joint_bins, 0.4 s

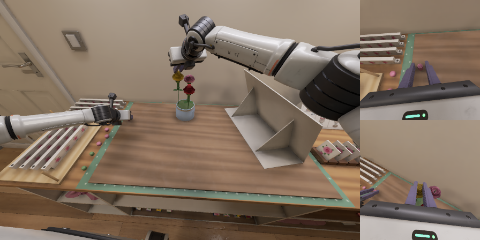R joints 101 -1 -91 53 -107 51 34, 720 107 300, 69 36 -63, 47 -88 0, 17. L joints 77 62 -100 95 -146 46 76, 625 399 39, 69 16 -70, 23 -97 0, 34. Torso joints 308. Base. Camera 150 12 521, 71 11 -69, 15 -99 0

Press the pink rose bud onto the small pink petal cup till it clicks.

130 128 130 127 130 129 127 55 128 128 128 129 128 128 128 24 128 128 128 128
